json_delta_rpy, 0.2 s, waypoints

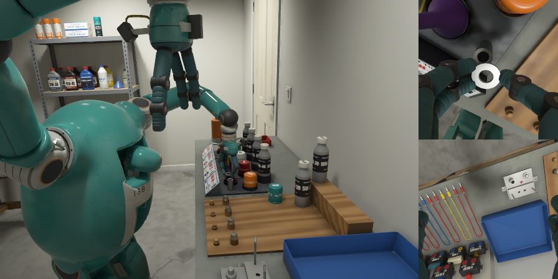R 388 -327 493, 0 0 -100, 0 100 0, 126, tips 0 -75 146, 12 74 147, -12 74 147. L 362 333 96, -2 2 -100, 71 -70 -3, 23, tips 0 20 145, 12 -20 147, -12 -20 147. Base. Camera 534 -736 572, -22 93 -29, 98 22 -4

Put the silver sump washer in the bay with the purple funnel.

{"right": {"position": {"x": 0.3, "y": -0.3, "z": -0.2}}, "left": {"position": {"x": 2.7, "y": 13.3, "z": -3.2}, "rotation": {"roll": 0.3, "pitch": 0.0, "yaw": -0.1}, "grip": 0.07, "thumb": {"thumb_x": 0.0, "thumb_y": -5.2, "thumb_z": -1.8}, "index": {"index_x": 0.0, "index_y": 4.1, "index_z": -1.5}, "middle": {"middle_x": 0.0, "middle_y": 4.3, "middle_z": -1.0}}, "base": {"forward": 0.1, "left": -0.1, "turn_left": 0.0}}
